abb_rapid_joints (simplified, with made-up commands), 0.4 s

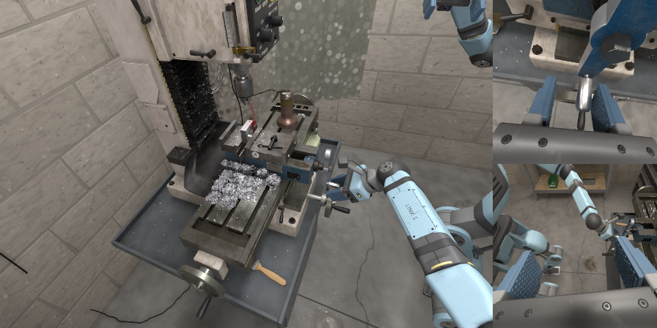R joints 31 38 -7 125 -67 87 -39, 434 -218 1293, -10 92 -39, 98 16 10, 94. L joints 43 28 -78 98 -1 -69 -100, 611 107 899, 77 0 -64, 0 -100 0, 46. Torso joints 424. Camera 563 650 1540, 39 -60 -70, -90 -42 -13
T_ROB_R: MoveAbsJ [30.8,38.2,-7.2,125.2,-67.3,86.6,-39.4], v10, fine, tool0;
T_ROB_R: g_MoveTo 94.0;
T_ROB_L: MoveAbsJ [43.2,28.2,-78.2,97.8,-1.4,-69.0,-99.9], v10, fine, tool0;
T_ROB_L: g_MoveTo 45.8;
Set_torso [424.0];

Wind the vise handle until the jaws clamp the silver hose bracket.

T_ROB_R: MoveAbsJ [30.8,38.2,-7.2,125.3,-67.3,86.6,-39.4], v10, fine, tool0;
T_ROB_L: MoveAbsJ [42.4,29.3,-78.4,100.7,-2.2,-70.8,-99.4], v50, fine, tool0;
